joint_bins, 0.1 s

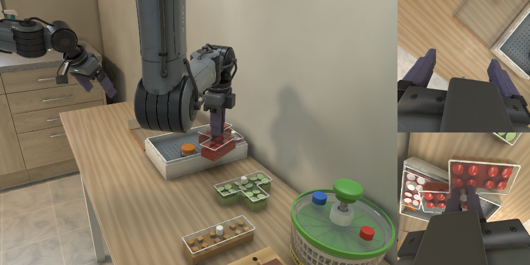R joints -7 3 -18 101 15 -93 86, 374 -165 148, 0 0 -100, -99 -12 0, 15. L joints -30 43 -35 133 27 -62 28, 289 220 225, 50 0 -87, 0 -100 0, 94. Torso joints 745. Base. Camera -393 -587 575, 76 48 -45, 54 -84 0

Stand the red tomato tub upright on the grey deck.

132 127 123 125 120 127 117 0 128 128 128 128 128 128 128 255 128 128 128 128
